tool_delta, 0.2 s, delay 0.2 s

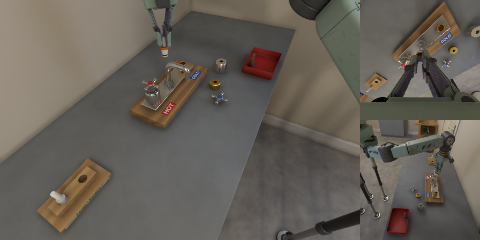R -59 275 543, 0 100 -1, 95 1 31, 9. Base. Camera 1243, -3 77 64, 100 3 0

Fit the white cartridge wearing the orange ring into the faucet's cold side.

R557566536500500500491 B500500500
